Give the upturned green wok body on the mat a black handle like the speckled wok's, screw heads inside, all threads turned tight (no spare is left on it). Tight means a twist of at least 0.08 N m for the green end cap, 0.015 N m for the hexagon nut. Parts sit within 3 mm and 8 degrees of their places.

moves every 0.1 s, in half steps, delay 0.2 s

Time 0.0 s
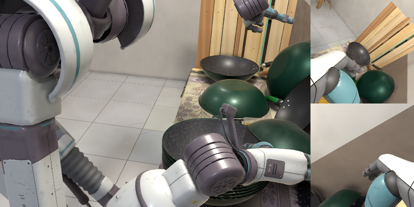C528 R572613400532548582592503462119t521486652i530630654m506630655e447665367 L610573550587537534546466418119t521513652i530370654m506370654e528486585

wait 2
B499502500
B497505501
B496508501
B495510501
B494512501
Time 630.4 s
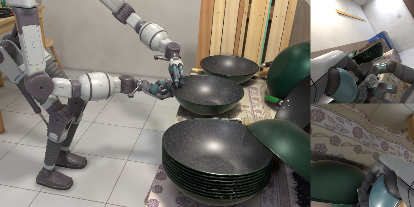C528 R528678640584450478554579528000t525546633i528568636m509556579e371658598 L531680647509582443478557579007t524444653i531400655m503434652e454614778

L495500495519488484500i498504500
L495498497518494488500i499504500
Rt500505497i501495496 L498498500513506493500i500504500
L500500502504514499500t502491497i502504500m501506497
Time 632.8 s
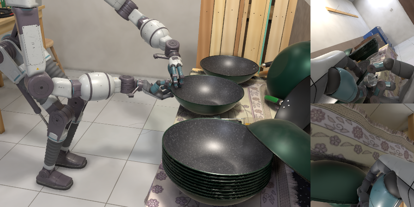C528 R528678640584450478554579528000t524546633i528568635m509556579e371658598 L531680647506582443487557581004t525442652i532401655m503434652e458612778

L498500500498488502500t498496498m500502499
L498500498509484494500
L497500495516484489500
L497500495520484486500i500504500
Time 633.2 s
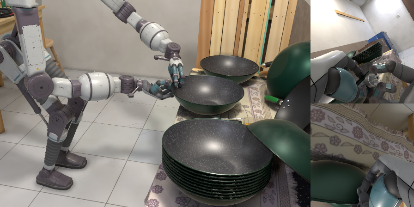C528 R528678640584450478554579528000t524546633i528568635m509556579e371658598 L531680647508581442480558579005t524442652i532402656m502433652e456612779

L495500495520490486500
L497500496518496486500
L500500498511504494500
L500500502504512499500t498497499
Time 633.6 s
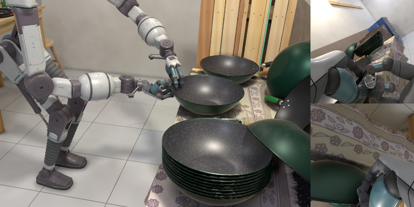C528 R528678640584450478554579528000t524546633i528568635m509556579e371658598 L531680647521587455479549585004t524442652i532402656m502433652e463602783

L503500504495516507500
L503500504486516511500
L503500504487510509500m501502499
L500500502
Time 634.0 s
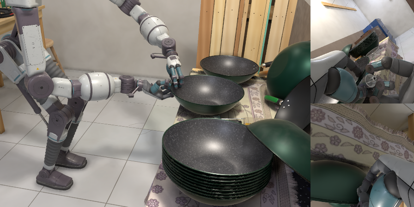C528 R528678640584450478554579528000t524546633i528568635m509556579e371658598 L531680647513586451486551585004t524442652i532401656m502433652e461606780

hold
hold
L498500500498496500500t499497499
L498500502496490503500
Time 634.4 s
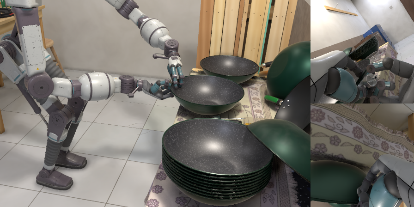C528 R528678640584450478554579528000t524546633i528568635m509556579e371658598 L531680647511585449486552584005t524442652i532401656m502433652e460608780

L500500502495490503500
L500500500495490503500e489506504
hold
hold
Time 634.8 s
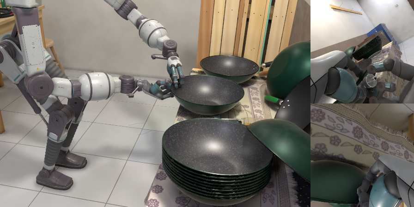C528 R528678640584450478554579528000t524546633i528568635m509556579e371658598 L531680647513584447479555581005t524442652i532402656m502433652e457609781

hold
Li498505500
hold
hold
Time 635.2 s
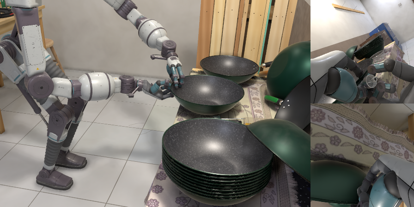C528 R528678640584450478554579528000t524546633i528568635m509556579e371658598 L531680647513584447478555581005t524442652i532402656m502433652e457609781

Ri500495499 Li498503500
Lt498496499i498501500
Li498499499
L500500500i499498499
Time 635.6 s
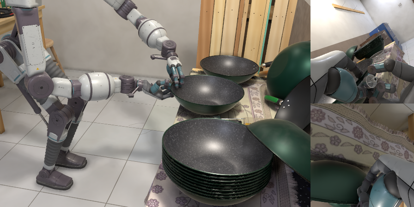C528 R528678640584450478554579528000t524546633i527568636m509556579e371658598 L531680647513584447478555581005t524442652i529402656m502432652e457609781

Li501497500
Li502500500
Li502503500
hold
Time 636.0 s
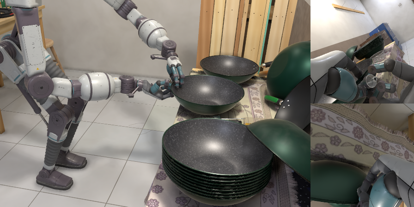C528 R528678640584450478554579528000t524546633i527568636m509556579e371658598 L531680647513584447478555581006t524442653i529399656m502432652e457609781

Li500505500
Li499506500
Li499506500
R498500500
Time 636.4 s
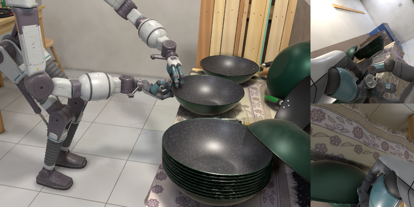C528 R528678640584450478554579528000t524546633i527568636m509556579e371658598 L531680647513584447478555581005t524442653i530402656m502432652e457609781

hold
R498500502 Li501504500
R498500502 L500500500500502500500i501503500
R496502503 L500500500500504498500i501502500
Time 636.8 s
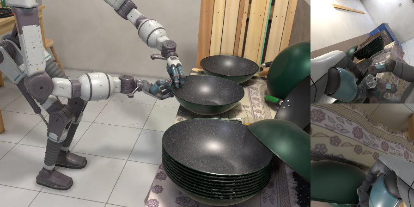C528 R528678640584450478554579528000t524546633i527568636m509556579e371658598 L531680647513584447478555581004t524442653i530403656m502432652e457609781

Rt501506498i501494497 L500500500502504498500i501501500
Ri501495497 L500500500i501499500
Ri501495497 L500500500502502500500i500499500
Li499498500
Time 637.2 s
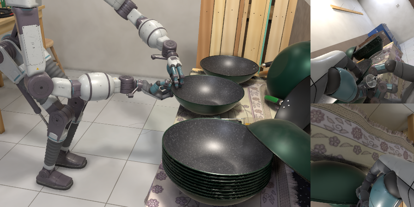C528 R527678641584450478554579528000t525550631i528566635m509556579e371658598 L531680647513584447481554582005t524442653i531401656m502432652e458609781

Li499499499
Li498500500
R500500500 L500500500i499502500
Li500504500
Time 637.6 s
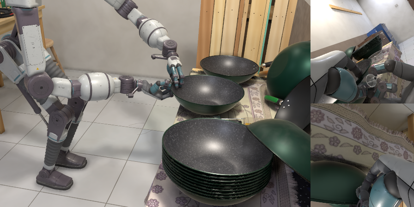C528 R527678641584450478554579528000t525550631i528566635m509556579e371658598 L531680647512584447481554582005t524442653i529400656m502432652e458608781

Rt500499500i500499498m500499504 Li501503500
Rt499495501i499505500m500500507 Li502502500
Rt499493502i499508501m500499512 Li502503500
Ri499507501m500499510
Rt500497501m499500507
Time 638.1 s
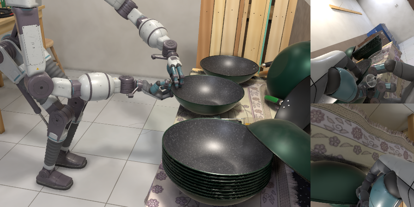C528 R527678641584450478554579528000t524547632i527568635m509555584e371658598 L531680647513584447481554582004t524442653i530401656m502432652e458608781

Li500503500
Li498502500
hold
Li498501500
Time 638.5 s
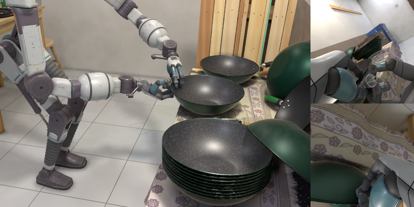C528 R527678641584450478554579528000t524543633i527574636m508554593e371658598 L531680647513584447481554582004t524442653i531402656m502432652e458608781

hold
Li500499500
Li501498500
Li502497500
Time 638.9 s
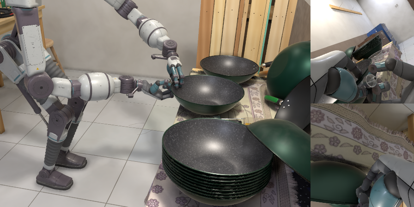C528 R527678641584450478554579528001t524543633i527574636m508555593e371658598 L531680647513584447481554582004t524442653i529402656m502432652e458608781

R502500500 Li502500500
R502498500 Li500502500
R504498499
Ri500499500
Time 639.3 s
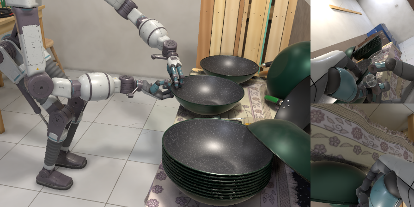C528 R528678641584450478554579528001t524543633i527574636m508555593e371658598 L531680647513584447481554582005t524442653i531400656m502432652e458608781

R502498500
R500500500
Ri500500499
hold
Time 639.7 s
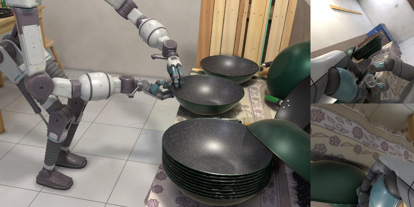C528 R528678640584450478554579528000t524543633i527573636m508555593e371658598 L531680647512584447481554582004t524442653i530402656m502432652e458608781

Li501500499m501503498
hold
hold
Li500504500
Ri500500501 Li499506500
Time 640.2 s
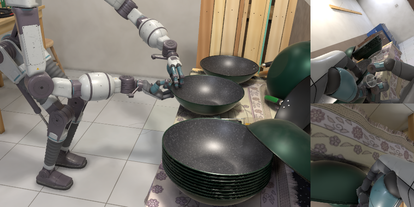C528 R528678640584450478554579528000t524543633i527573635m508555593e371658598 L531680647512584447481554582005t524442653i530401655m502432652e458608781

hold
Li499506499
hold
Li500506499
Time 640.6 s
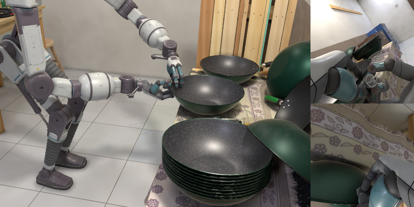C528 R528678640584450478554579528000t524543633i527573636m508555593e371658598 L531680647512584447481554582004t524442653i529403655m502432652e458608780

Li501506499
Li502506499
hold
hold
Li501504500
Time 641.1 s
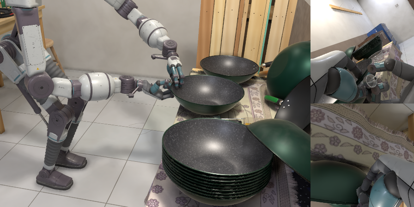C528 R528678640584450478554579528000t524543633i527573636m508555593e371658598 L531680647513584447481554582003t524442653i530405654m502433651e458608781

hold
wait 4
R502498500
hold
R502498500
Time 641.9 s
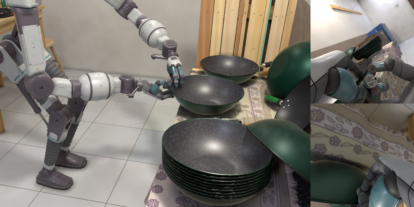C528 R528678640584450478554579528000t524543633i527573636m508555593e371658598 L531680647513584447481554582003t524442653i530404655m503433651e458608781

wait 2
Rt500503500i500497500
Rt500505500i500495500
Ri500495500
Rt500499500i501494500
R502500500t500500499i500499499
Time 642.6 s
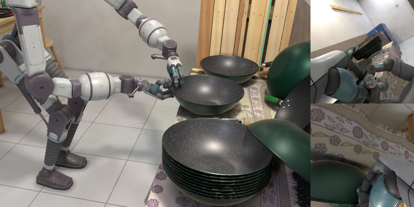C528 R528678640584450478554579528000t524545634i527570636m508555593e371658598 L531680647513584447481554582003t524442653i530404655m502433651e458608781

Rt501503498i501498498m500500499
Rm501499496
hold
Rm500500496
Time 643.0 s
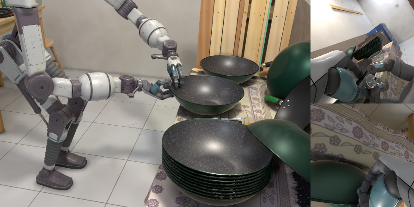C528 R528678640584450478554579528000t524546633i528569635m508555592e371658598 L531680647513584447481554582003t524442653i530404655m502433651e458608781

Rm500500496
Rm500500496 Li500505500
hold
Li500505499
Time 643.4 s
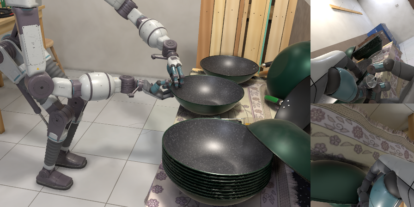C528 R528678640584450478554579528000t524546633i528569635m509554587e371658599 L531680647513584447481554582003t524442653i530404655m503433651e458608781

hold
hold
hold
hold
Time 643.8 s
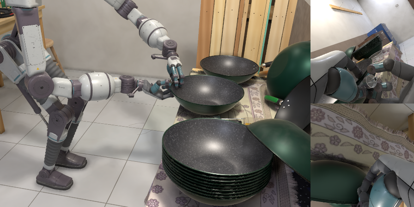C528 R528678640584450478554579528000t524546633i528569635m509554585e371658599 L531680647513584447481554582003t524442653i530405654m503433651e458608781

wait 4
Lm500502499
Li501504500
hold
Lm501502499
Rm500501499
Ri500498499m500501498
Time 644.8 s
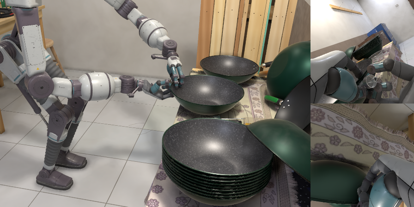C528 R528678640584450478554579528000t524546633i528569635m509554585e371658599 L531680647513584447481554582003t524442653i530404655m502433651e458608781

hold
Rm500500498
hold
hold
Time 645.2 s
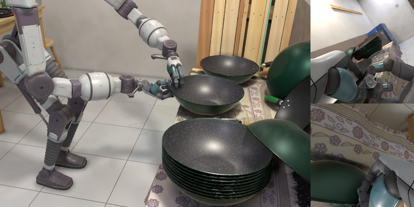C528 R528678640584450478554579528000t524546633i528569635m509555582e371658599 L531680647513584447481554582003t524442653i530404655m502433651e458608781

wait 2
Li501494500
Li500494500
Li500494500
Li499493500
Li500493500
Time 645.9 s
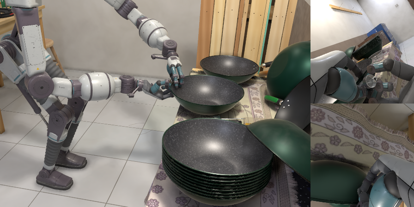C528 R528678640584450478554579528000t524546633i528569635m509555582e371658598 L531680647512584447481554582006t523442653i530399655m502432652e458608781

Li500494500
Li500495500
Li500496500
hold
Li500499500m500502499
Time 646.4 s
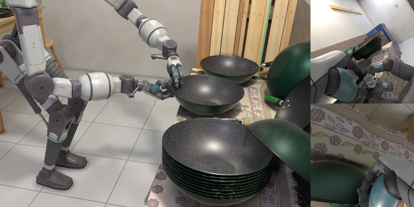C528 R528678640584450478554579528000t524546633i528569635m509555582e371658598 L531680647512584447481554582011t523442653i530389655m502432652e458608781

hold
hold
R502500500 Lm501502499
hold
R502498500
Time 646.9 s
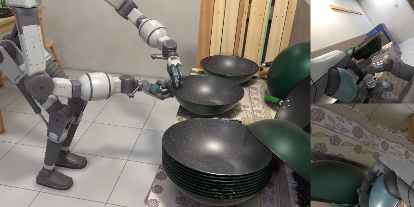C528 R528678640584450478554579528000t524546633i528569635m509555582e371658598 L531680647512584447481554582011t523442653i530389655m502432652e458608781

hold
hold
R502498500
hold
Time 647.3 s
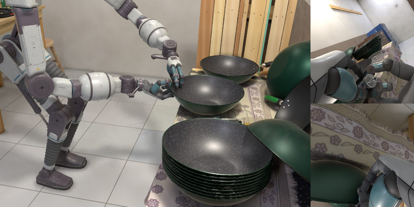C528 R529678640584450478554579528000t525546633i528569635m509555582e371658599 L531680647512584448481554582011t523442653i530389655m502432652e458608781

R502498500
hold
hold
Lt500503500m500501500
